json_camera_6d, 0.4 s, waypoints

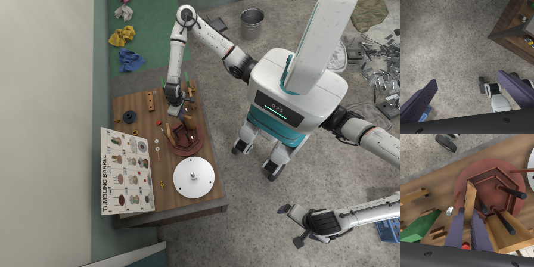R -101 -91 1157, 9 39 92, -32 88 -35, 13. L 377 353 818, 9 40 91, -76 -57 32, 128. Base. Camera 1163, -10 -40 -91
{"right": {"position": [-0.101, -0.091, 1.157], "rotation": [0.944, 0.257, -0.206, -0.316, 0.883, -0.347], "gripper": 0.013}, "left": {"position": [0.377, 0.353, 0.818], "rotation": [-0.646, 0.723, -0.247, -0.758, -0.566, 0.325], "gripper": 0.128}, "base": [0.000, 0.000, 0.000]}

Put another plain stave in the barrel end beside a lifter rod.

{"right": {"position": [-0.101, -0.091, 1.157], "rotation": [0.944, 0.257, -0.205, -0.316, 0.883, -0.347], "gripper": 0.024}, "left": {"position": [0.376, 0.353, 0.818], "rotation": [-0.646, 0.723, -0.247, -0.758, -0.566, 0.324], "gripper": 0.128}, "base": [0.000, 0.000, 0.000]}
